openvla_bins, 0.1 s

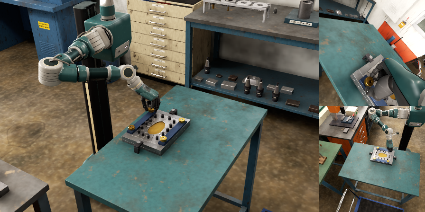R -39 14 1725, 3 85 53, 99 6 -14, 15, tips 15 26 124, 16 69 125, 6 44 74, -10 40 66, -21 39 59. Base. Camera 993, -3 -85 -53

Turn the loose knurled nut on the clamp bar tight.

127 128 128 129 151 143 37 128 128 128 128 128 128 128 128 128 128 128 128 128 128 128 128 128 128
